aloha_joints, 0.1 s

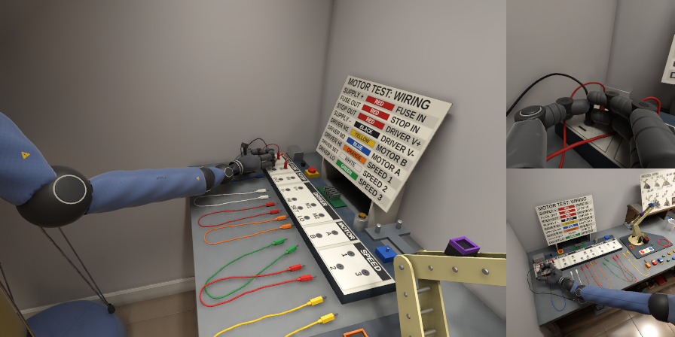R joints 28 10 -53 59 19 8 121, 995 79 69, 89 45 -2, 45 -89 3, 0, tips 0 -14 160, 15 3 161, -15 11 161. Torso joints 934. Base. Camera 543 -840 538, 34 81 -47, 92 -39 0
[0.487, 0.175, -0.932, 1.035, 0.328, 0.145, 2.107, 0.00, 0.000, -0.014, 0.160, 0.015, 0.003, 0.161, -0.015, 0.011, 0.161, 0.934, 0.000, 0.000, 0.000]

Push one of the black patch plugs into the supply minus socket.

[0.487, 0.163, -0.930, 1.003, 0.328, 0.165, 2.108, 0.00, 0.000, 0.004, 0.147, 0.015, -0.010, 0.151, -0.015, -0.005, 0.152, 0.933, 0.000, 0.000, 0.000]
